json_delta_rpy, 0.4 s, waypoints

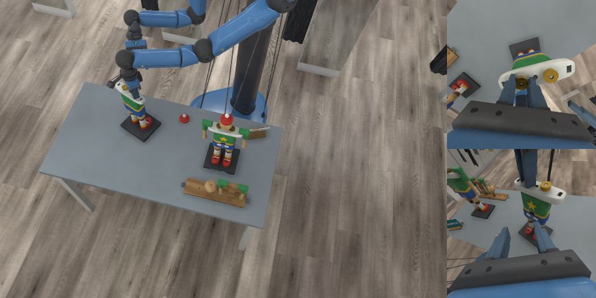R 491 -204 303, 49 67 -55, 81 -59 0, 50. L 609 -103 319, 0 -1 -100, -32 -95 0, 26. Base. Camera 1070 760 1637, -36 -27 -89, -68 74 5

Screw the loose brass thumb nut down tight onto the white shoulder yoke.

{"right": {"position": {"x": 0.2, "y": 0.6, "z": 0.0}}, "left": {"position": {"x": 0.6, "y": 1.6, "z": -0.4}, "rotation": {"roll": 0.0, "pitch": 0.0, "yaw": 1.3}, "grip": 0.41}, "base": {"forward": 0.0, "left": 0.2, "turn_left": 0.0}}
